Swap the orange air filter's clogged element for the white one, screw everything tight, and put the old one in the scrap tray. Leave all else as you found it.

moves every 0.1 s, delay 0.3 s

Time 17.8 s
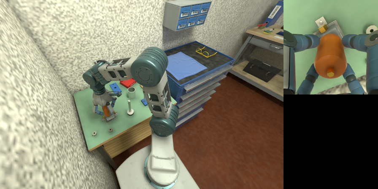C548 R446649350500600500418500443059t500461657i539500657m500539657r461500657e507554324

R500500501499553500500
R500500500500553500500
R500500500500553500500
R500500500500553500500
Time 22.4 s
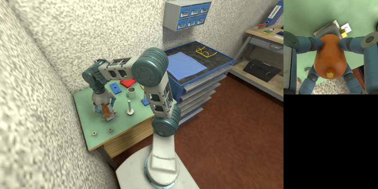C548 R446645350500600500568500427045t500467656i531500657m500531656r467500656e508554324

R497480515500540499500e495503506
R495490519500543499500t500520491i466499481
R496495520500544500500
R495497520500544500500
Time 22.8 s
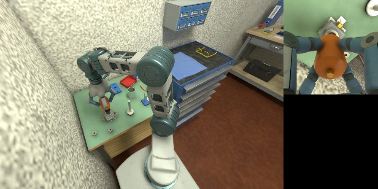C548 R445631353499600500532500405045t500468656i531500657m500531656r468500656e510553324

R496498521500543500500
R496499521500543500500
R496501521500543500500
R495504521500543500500
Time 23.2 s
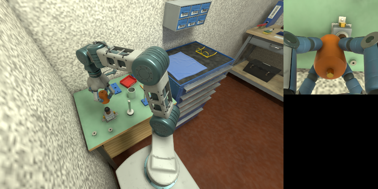C548 R443629362500600500468500405045t500467656i531500657m500531656r467500656e505555327

R495507520500544500500
R496512518500544500500
R497517517501543500500
R497525515501543500500
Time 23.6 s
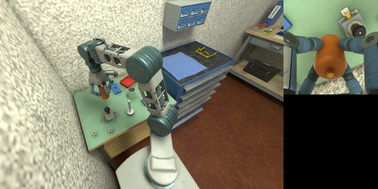C548 R441630371500600500417500444045t500467656i531500657m500531656r467500656e500557331

R497532513500542500500
R498537510500537500500
R499539506500530500500
R500532502501520501500e496509508
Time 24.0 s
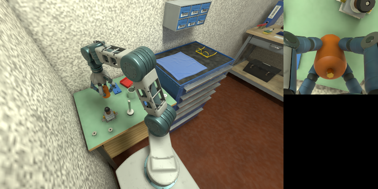C548 R440639378500600500400500505045t500467656i531500657m500531656r467500656e495559336

R501523501501512501500e499507505
R502511500500506500500
hold
hold
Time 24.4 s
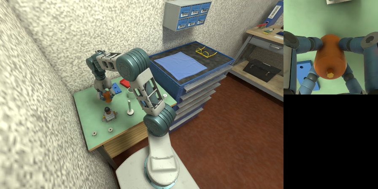C548 R439654380500600500410500543045t500467656i531500657m500531656r467500656e492562339

hold
R500506500
R499512500
R500514500
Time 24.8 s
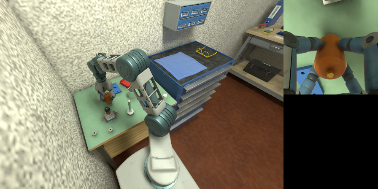C548 R439655380500600500411500546045t500467656i531500657m500531656r467500656e492562339

R501511500
R500506500
hold
Rm499468482r534499482
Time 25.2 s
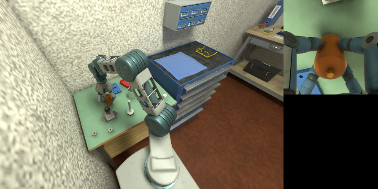C548 R439660380500600500411501546045t500467656i531500657m500531656r467500656e490564340

Ri466499481m499468483r534499483
Ri466499480m499468482r534499482
Ri466499480m499468482r534499482
Ri466499481m499468483r534499482
R500500500i466499481m499468483r534499482
Ri466499481m499468483r534499482
Ri466499481m499468483r534499482
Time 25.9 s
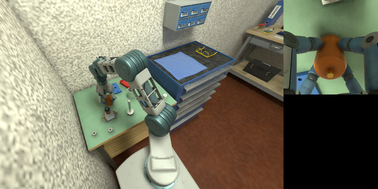C548 R439661380500600500411500546045t500467656i531500656m500531656r467500656e490564340

Ri466499481m499468483r534499482
Ri466499481m499468483r534499482
R500501500t500510496i482499492m499483493r518499493
Rt500499500i501500500m500499500r501500500
Rt500498500i502500500m500502500r498500500
Rt500496500i504500500m500504500r496500500
Rt500494500i507500500m500507500r494500500
Rt500493501i509500501m500509501r493500501
Rt500496501i506500501m500506501
Rt500498501
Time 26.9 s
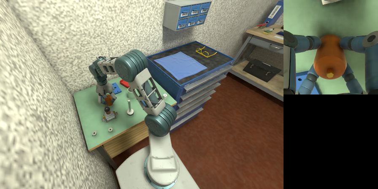C548 R439661380500600500411500546054t500463656i536500657m500535656r463500657e490564340

R500494500500502500500
R500484500500504500500m500501500
R500470499500509500500
R500457499500514500500
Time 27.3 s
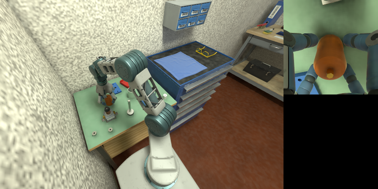C548 R439660380500600500411500546064t500458657i542500658m500541657r458500658e490564340

R501455495500522500500t500511500i488500500m500488500r512500500
R503463489500533500500t500503500i494500499m500495499r506500499
R504474484500540500500t500511497i482500495m500482495r518500495
R504483482500543500500t500505500i495500500m500495500r505500500
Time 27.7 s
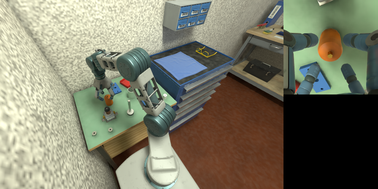C548 R439645379500600500423500564062t500460657i540500658m500540657r459500658e494559336

R503490481499543500500t500504501m500498501
R504494480499543500500t500501501m500501502
R504497480499543499500t500505499i492500498m500493498r508500498
R504498479500544499500t500514494i479500491m500479491r521500491e509495490
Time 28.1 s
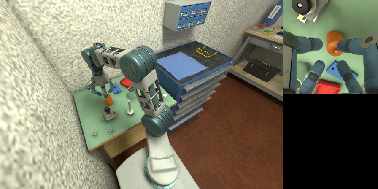C548 R441636372499600500474500597042t500469657i529500656m500530656r471500656e498555330

R504500479500544500500t500503499i495500498m500496499r505500498e510495490
R505500480500543500500t500496502i507500503m500506503r493500503
R504501480499543500500i513500505r487500505
R504503480499544500500
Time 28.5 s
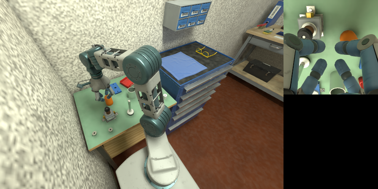C548 R443636363500600501538499592021t500478654i517500652m500518652r483500652e502553324

R505504481500542500500
R504505483500540500500
R502507487500533500500
R501509492500524500500
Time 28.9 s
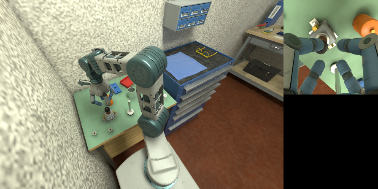C548 R445637354500600500586500552040t500470658i529500657m500529658r471500657e504551319

R501507497499515500500
hold
hold
hold
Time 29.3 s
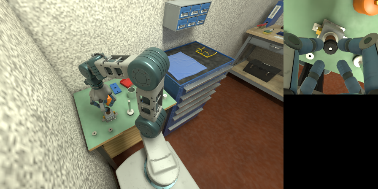C548 R445640351500600500599500516041t500470658i529500657m500529658r470500657e505551317

R500508500500511500500
R500515500500521500500
R500516499500522500500
R501512499501518500500t500506500i495500500m500494500r505500500
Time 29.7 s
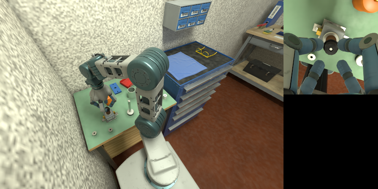C548 R445641351500600500600500509041t500470658i529500657m500529658r470500657e504551317

R501507500501510500500t500512500i488500500m500488500r511500500
Rt500513500m500487500r512500500
Rt500506500i489500500m500492500r511500500
R500499500500500500500t500502499i499500500m500498499r501500500
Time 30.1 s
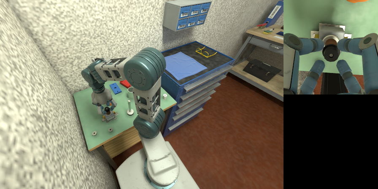C548 R446647350500600500599500483032t500475658i526500657m500525658r474500657e502551317

Rt500511494i486500492m500484491r513500492
Rt500520489i473500483m500471483r526500484
R500500500t500525485i464500475m500463475r535500476
hold
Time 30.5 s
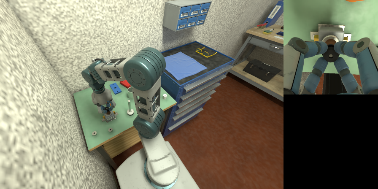C548 R446647350500600500599500483023t500479658i521500658m500521658r479500658e502551317

Ri466500477
hold
hold
hold
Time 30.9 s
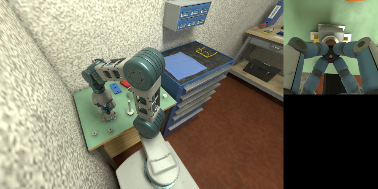C548 R446647350500600500599500483019t500481657i519500657m500520657r481500657e502551317

hold
R500498500
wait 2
R500498500500487500500
R500498500500473500500
R500498500500460500500
R500498500500451500500
R500498500500447500500e506502507
R500498500500447501500
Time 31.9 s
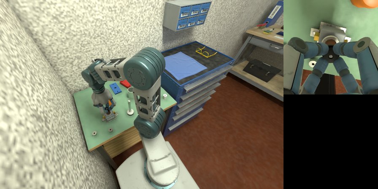C548 R446647350500600500598500519019t500481657i519500657m500520657r481500657e502551318

R500498500499447501500
R500498500499447500500
R500498500500447500500
R500498500500447500500
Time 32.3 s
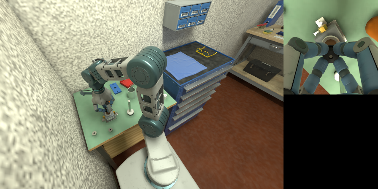C548 R446647350500600500557500582019t500481657i519500657m500520657r481500657e504552320

R500498500500447500500
R500498500500446500500
R500498500500446500500
R499498500500447500500
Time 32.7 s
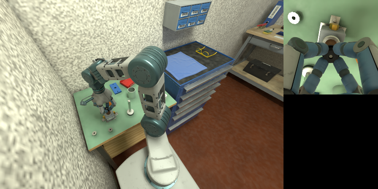C548 R446647350500600500482500598019t500481657i519500657m500519657r481500657e505552321

R499498500500447500500
R499498500500447500500
R499498500500447500500
R499498500500447500500
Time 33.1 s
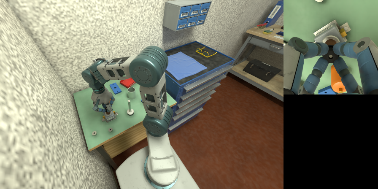C548 R446647350500600500417500556019t500481657i519500657m500519657r481500657e506552322

R499498500500446500500
R499498500500446500500
R499498500500447500500
R499498500500447500500
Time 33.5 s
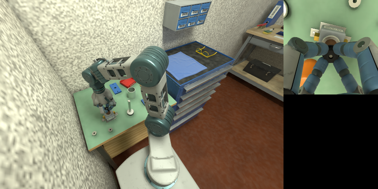C548 R446647350500600500402500480019t500481657i519500657m500519657r481500657e506553323

R499498500501447500500
R499498500501447500500
R499498500500447500500
R499498500500446500500
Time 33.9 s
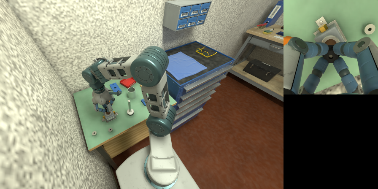C548 R446647350500600500445500417019t500481657i519500657m500519657r481500657e506553323

R499498499500446500500
R500498499500448501500
R500498499500456501500
R500498499501466500500t500517491i473500484m500472483r526500485
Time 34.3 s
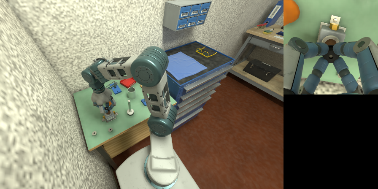C548 R446647350500600500520500402019t500481657i519500657m500520657r481500657e506554324

R500498500501481500500t500506497i490500495m500490495r509500495
R500498500500495500500t500499500i501500500m500501500r499500500
R500498500500503500500t500497500i503500500m500503500r497500500
R500498500500508500500t500495500i505500500m500505500r496500500
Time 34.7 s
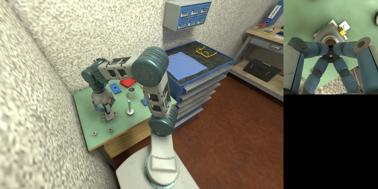C548 R446647350500600500565500424020t500481657i519500657m500520658r480500657e507554324

R500499499500518500500t500493500i507500500m500507500r493500500
R500500500500528500500m500506499r494500500
R500501500500539500500m500503499r496500500
R501500500500547500500i501500500m500501500e502501501
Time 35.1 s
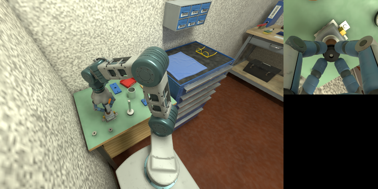C548 R445646350500600500555500416030t500476657i525500657m500525658r476500657e507554324

R501500500500551500500
R501500500500552500500
R499500500500552500500
R499500500500552500500
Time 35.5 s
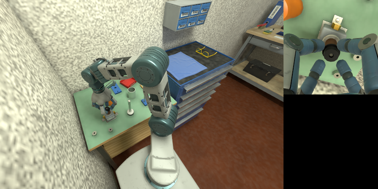C548 R446646350500600500492500400037t500472657i528500658m500528658r472500657e507554324

R500500500500552500500
R500500500500552500500
R500500500500552500500
R500500500500552500500
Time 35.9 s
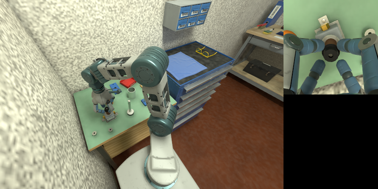C548 R445646350500600500425500434037t500472657i528500658m500529658r472500657e506553323

R500499500500552501500
R500500500500552501500
R501500500499552500500
R500500500499552500500
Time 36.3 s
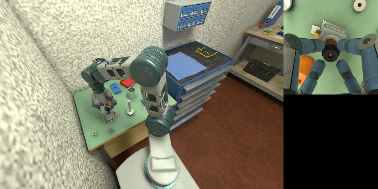C548 R446646350500600501400500505037t500472657i528500658m500529658r472500657e506553322

R500500500500552500500e500500501
R500500500500551500500
R501499500500551500500
R500500500500552500500
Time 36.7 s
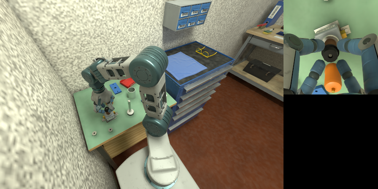C548 R446646350500600500432500573037t500472657i528500658m500529658r472500657e506552322

R500500500500552500500
R500500500500552500500
R500500500500552500500
R500500500500551500500t500505500i494500500m500493500r505500500
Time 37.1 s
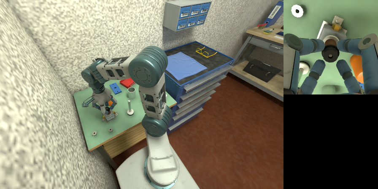C548 R446646350500600500502500600037t500472657i528500658m500529658r472500657e505552321

R500500500500543500500t500512500i488500500m500487500r511500500
R500500500500533500500i488500500
R500499500500519500500t500505500i494500500m500494499r509500500
Rt500504498i494500497m500492496r505500498
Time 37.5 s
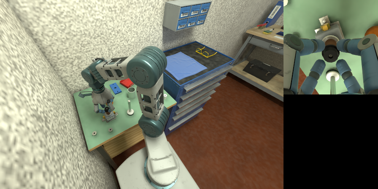C548 R446646350500600500568500574028t500477657i524500658m500524658r476500657e504552320

Rt500513492i480500488m500477487r519500489
Rt500521487i468500479m500466478r530500480
Rt500524486i465500476m500463475r534500477
R500499500r533500477
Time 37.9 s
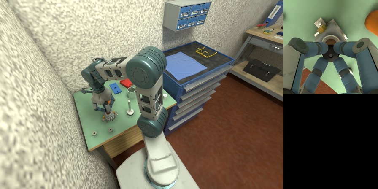C548 R446646350500600500579500561021t500481658i520500658m500520658r480500658e503551319

R500499500500493501500r533500477
R500499500500481501500m500464475
R500499500500467500500
R500499500500455500500
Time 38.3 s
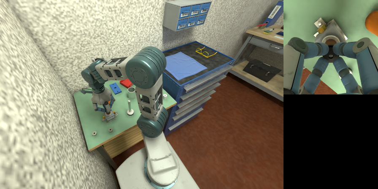C548 R446647350500600500576500564019t500482657i518500657m500519658r481500657e504551320

R500499500500449500500
R500499500500447500500
R500499500500447500500
R500499501500447500500
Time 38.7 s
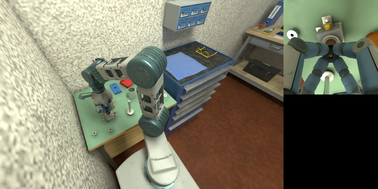C548 R446647350500600500526500597019t500482657i518500657m500519658r481500657e504552320

R500499501500447500500
R500499501500447500500
R499499501500446500500
R499499500500446500500
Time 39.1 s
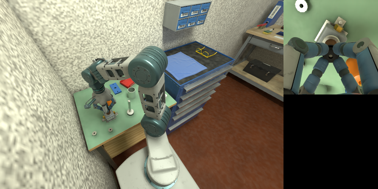C548 R446647350500600500450500587019t500482657i519500657m500519658r481500657e505552321

R499499500500447500500e503503504
R499499500500447500500
R499499500500447500500
R499499500500447500500
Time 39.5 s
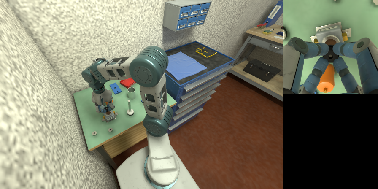C548 R446646350500600500403500525018t500482657i519500657m500519658r481500657e506553323

R499499500500446500500
R499499500500446500500
R499499500500447500500
R499499500501447500500
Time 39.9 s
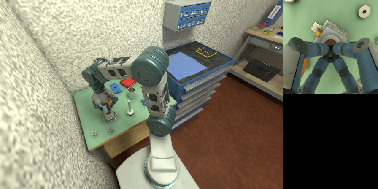C548 R446646350500600500414500449018t500482657i519500657m500519658r481500657e506553323

R499499500501447500500
R499499500500447500500
R499499500500446500500
R499499500500446500500
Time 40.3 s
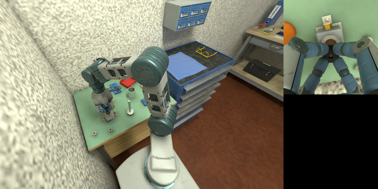C548 R446646350500600500475500403018t500482657i519500657m500519658r481500657e507553324

R499499499500451501500
R500499499500460501500
R500499499500474500500t500512494i481500489m500480489r518500490
R499499500500489500500t500501500i501500500m500501500r501500500
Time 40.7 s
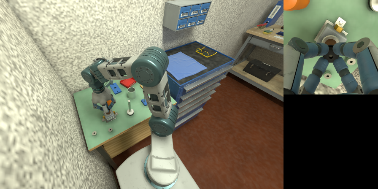C548 R446646350500600500550500413018t500482657i519500657m500519658r481500657e507554324

R500499500500500500500t500498500i502500500m500502500r498500500
R500499500500505500500t500496500i504500500m500504500r496500500
R500500499500512500500t500492499i507500499m500507499r493500499
R500500500500522500500t500491500i508500499m500508499r492500500
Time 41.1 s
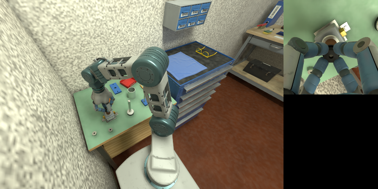C548 R446646351500600500568500426022t500480657i521500658m500522658r479500657e507554324

R501500500500534500500t500495501i505500500m500505500r495500501
R500500500500544500500m500502500r498500501
R500500500500549500500
R500500500500551500500m500499500
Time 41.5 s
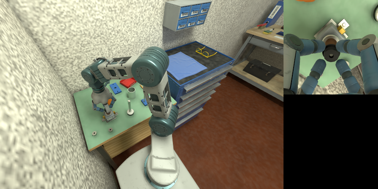C548 R446646350500600500542500409038t500472657i528500657m500529657r472500657e507554324

R500500500500552500500e501501501
R500500500500552500500
R501499500500551500500
R500500500500551500500
